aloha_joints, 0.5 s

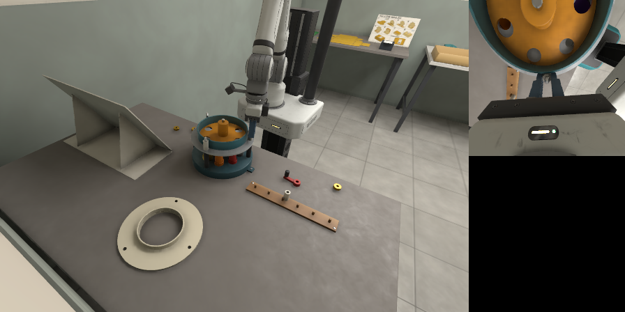R joints -20 11 132 0 36 85, 404 125 141, 1 0 -100, -90 -43 -1, 16. Torso joints 485. Base. Camera 993 458 578, -64 -44 -63, -59 80 5
[-0.353, 0.197, 2.312, -0.008, 0.627, 1.491, 0.14, 0.485, 0.000, 0.000, 0.000]

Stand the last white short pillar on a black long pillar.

[-0.353, 0.175, 2.304, -0.008, 0.657, 1.491, 0.28, 0.485, 0.000, 0.000, 0.000]
